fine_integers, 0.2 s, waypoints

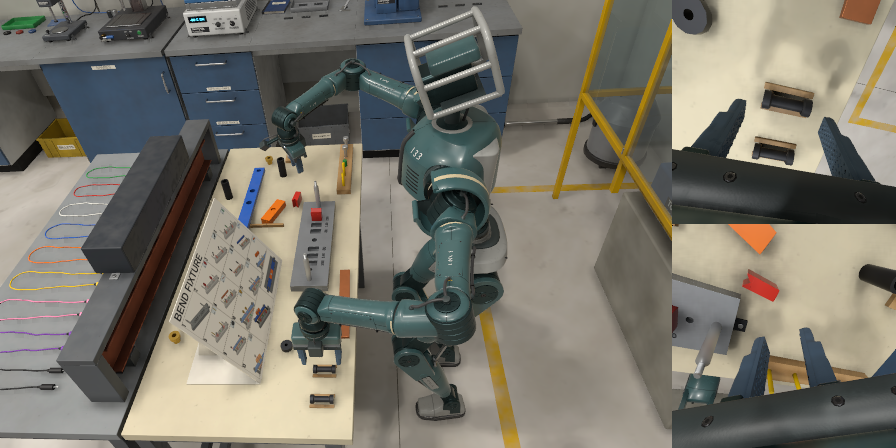R 497 -226 147, -3 -19 -98, 56 -82 14, 32. L 369 458 57, 0 0 -100, -100 0 0, 74. Base. Camera 204 1107 1099, 10 -73 -67, -99 -6 -9
49654,-22629,14703,28336,8631,-1232,3200,36920,45773,5709,-22211,22148,-19,7400,0,0,0

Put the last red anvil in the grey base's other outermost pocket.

49880,-22275,13671,27244,10053,-1834,3200,36930,45784,5696,-22212,22152,-22,7400,-20,21,0
